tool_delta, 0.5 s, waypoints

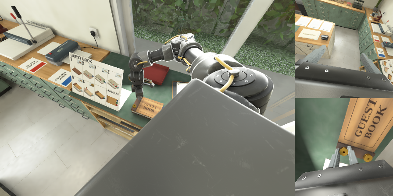R -56 690 477, 0 100 0, 16 0 -99, 25. L -641 128 -236, -75 56 36, 44 0 90, 110. Base. Head -46 56. Camera 754, 0 83 56, 100 0 0

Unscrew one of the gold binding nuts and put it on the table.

R500500500500500371476 L500500500 B500500500 E501500
